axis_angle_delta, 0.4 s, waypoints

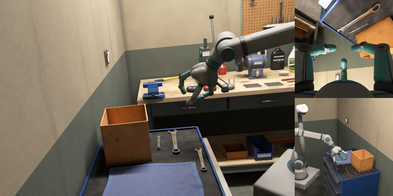R 478 133 1144, 57 14 -81, 32 87 37, 49, tips 0 -35 165, 29 17 162, -29 17 162. Camera -219 1008 1504, 71 -64 -29, -69 -72 -10

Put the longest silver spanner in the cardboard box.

position: 2.4 3.8 -3.8; rotation: -0.51 0.36 0.78 25.0; gripper: 4.2; thumb: 0.0 0.5 -0.3; index: -0.5 -0.3 -0.3; middle: 0.5 -0.3 -0.3
